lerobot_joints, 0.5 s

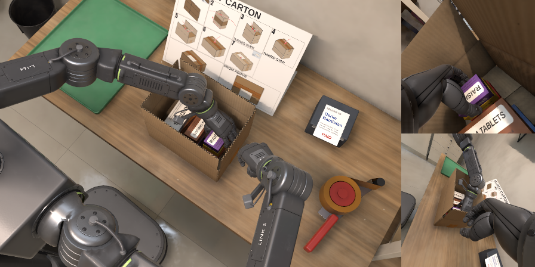R joints 57 90 -54 111 -62 67 132, 414 -346 273, 0 1 -100, 42 91 0, 12, tips 13 27 104, 18 52 105, 3 52 105, -10 52 102, -23 54 92. L joints 70 -8 -93 54 93 -45 -32, 491 -207 81, 0 -1 -100, -5 100 -1, 58, tips 13 -3 105, 18 -73 105, 3 -73 106, -11 -73 102, -23 -73 92. Torso joints 772. Base. Camera 137 -428 1182, 28 23 -93, 63 -78 0
{"right_j1.pos": 57.2, "right_j2.pos": 89.7, "right_j3.pos": -53.6, "right_j4.pos": 111.2, "right_j5.pos": -62.0, "right_j6.pos": 67.0, "right_j7.pos": 131.7, "right_grip.pos": 15, "right_thumb_x.pos": 12.5, "right_thumb_y.pos": 27.1, "right_thumb_z.pos": 104.4, "right_index_x.pos": 17.7, "right_index_y.pos": 51.8, "right_index_z.pos": 105.4, "right_middle_x.pos": 3.3, "right_middle_y.pos": 51.7, "right_middle_z.pos": 105.0, "right_ring_x.pos": -10.3, "right_ring_y.pos": 52.2, "right_ring_z.pos": 102.3, "right_little_x.pos": -23.1, "right_little_y.pos": 53.8, "right_little_z.pos": 91.8, "left_j1.pos": 69.6, "left_j2.pos": -8.2, "left_j3.pos": -93.2, "left_j4.pos": 54.4, "left_j5.pos": 92.7, "left_j6.pos": -44.6, "left_j7.pos": -32.3, "left_grip.pos": 71, "left_thumb_x.pos": 12.6, "left_thumb_y.pos": -2.5, "left_thumb_z.pos": 104.5, "left_index_x.pos": 17.7, "left_index_y.pos": -72.6, "left_index_z.pos": 105.5, "left_middle_x.pos": 2.8, "left_middle_y.pos": -72.7, "left_middle_z.pos": 105.8, "left_ring_x.pos": -10.6, "left_ring_y.pos": -73.0, "left_ring_z.pos": 102.2, "left_little_x.pos": -23.4, "left_little_y.pos": -73.1, "left_little_z.pos": 91.9, "t1.pos": 771.9, "forward.pos": 0.0, "left.pos": 0.0, "turn_left.pos": 0.0}

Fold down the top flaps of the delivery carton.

{"right_j1.pos": 57.2, "right_j2.pos": 89.7, "right_j3.pos": -53.6, "right_j4.pos": 111.2, "right_j5.pos": -62.0, "right_j6.pos": 67.0, "right_j7.pos": 131.7, "right_grip.pos": 15, "right_thumb_x.pos": 13.0, "right_thumb_y.pos": 26.7, "right_thumb_z.pos": 104.4, "right_index_x.pos": 18.0, "right_index_y.pos": 52.2, "right_index_z.pos": 105.9, "right_middle_x.pos": 3.3, "right_middle_y.pos": 51.7, "right_middle_z.pos": 104.9, "right_ring_x.pos": -10.3, "right_ring_y.pos": 52.2, "right_ring_z.pos": 102.3, "right_little_x.pos": -23.0, "right_little_y.pos": 53.8, "right_little_z.pos": 91.8, "left_j1.pos": 72.9, "left_j2.pos": -6.6, "left_j3.pos": -92.4, "left_j4.pos": 58.8, "left_j5.pos": 92.3, "left_j6.pos": -46.6, "left_j7.pos": -28.4, "left_grip.pos": 75, "left_thumb_x.pos": 12.6, "left_thumb_y.pos": -2.6, "left_thumb_z.pos": 104.5, "left_index_x.pos": 17.6, "left_index_y.pos": -75.2, "left_index_z.pos": 105.4, "left_middle_x.pos": 2.9, "left_middle_y.pos": -75.6, "left_middle_z.pos": 105.7, "left_ring_x.pos": -10.6, "left_ring_y.pos": -75.9, "left_ring_z.pos": 102.1, "left_little_x.pos": -23.3, "left_little_y.pos": -77.5, "left_little_z.pos": 90.9, "t1.pos": 771.9, "forward.pos": 0.0, "left.pos": -0.1, "turn_left.pos": 0.0}
